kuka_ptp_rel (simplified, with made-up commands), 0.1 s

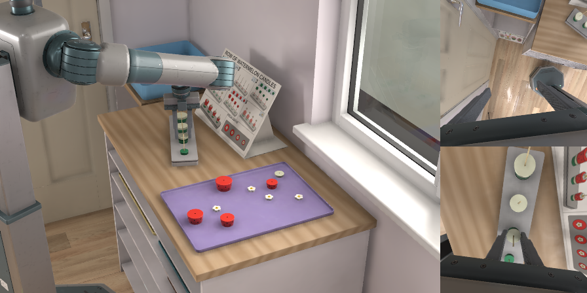R joints 74 24 -104 94 -107 71 25, 577 -86 56, 0 0 -100, 76 -66 0, 38. L joints 24 101 -8 118 106 -100 26, 385 546 435, 0 0 -100, 0 -100 0, 128. Torso joints 883. Base. Camera -868 -1659 1238, 63 60 -50, 69 -73 -1

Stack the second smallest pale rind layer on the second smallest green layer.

R: PTP_REL {A1 -0.07, A2 -0.03, A3 -0.01, A4 -0.14, A5 -0.03, A6 -0.06, A7 -0.08}
R: GRIP(31.9)
